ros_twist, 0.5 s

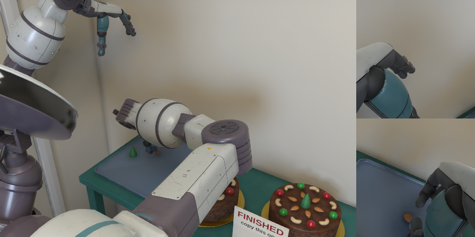R 812 201 875, 5 -1 -100, 96 -27 5, 10, tips 24 37 133, 26 79 136, 9 54 93. L 790 345 1289, 22 -1 -98, -97 12 -22, 119, tips 22 14 152, 30 -130 154, 6 -130 154. Camera -131 -520 1726, 71 48 -52, 55 -84 -2

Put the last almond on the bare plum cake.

right_twist: {linear: {x: 0.004, y: 0.011, z: -0.040}, angular: {x: 0.00, y: 0.00, z: 0.00}}
right_gripper: {position: 0.009}
right_thumb: {thumb_x: 0.000, thumb_y: 0.000, thumb_z: 0.000}
right_index: {index_x: 0.000, index_y: 0.000, index_z: 0.000}
right_middle: {middle_x: 0.000, middle_y: 0.000, middle_z: 0.000}
left_twist: {linear: {x: 0.000, y: 0.001, z: 0.000}, angular: {x: 0.00, y: 0.00, z: 0.00}}
left_gripper: {position: 0.119}
left_thumb: {thumb_x: 0.000, thumb_y: 0.000, thumb_z: 0.000}
left_index: {index_x: 0.000, index_y: 0.000, index_z: 0.000}
left_middle: {middle_x: 0.000, middle_y: 0.000, middle_z: 0.000}
